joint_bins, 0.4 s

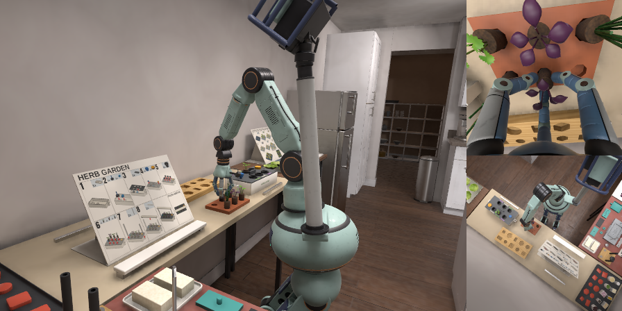R joints 26 20 124 7 29 -72, 341 -175 50, 0 0 -100, 77 64 0, 26, tips 0 -20 147, 19 11 147, -18 11 147. Torso joints 275. Base. Camera -86 1150 517, 27 -94 -19, -96 -28 3

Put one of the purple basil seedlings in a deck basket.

130 105 124 124 154 131 18 128 130 128 126 127 127 130 128 127 128 128 128 128
